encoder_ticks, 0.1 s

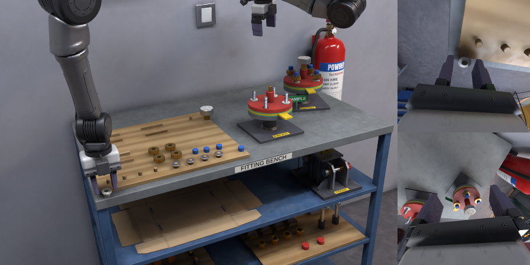R joints 8 22 -22 112 15 -108 0, 417 -242 292, 10 -13 -99, 43 -89 16, 94. L joints -28 59 -47 74 40 -14 27, 28 532 34, 2 0 -100, -7 -100 0, 39. Torso joints 716. Base. Camera -942 684 609, 83 -37 -42, -44 -90 -6
2141,2301,1795,3321,2223,820,2052,94,1733,2722,1508,2892,2501,1885,2351,39,716,0,0,2048

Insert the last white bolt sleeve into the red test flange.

2141,2301,1794,3321,2223,820,2053,94,1731,2706,1514,2869,2488,1913,2349,39,716,0,0,2048
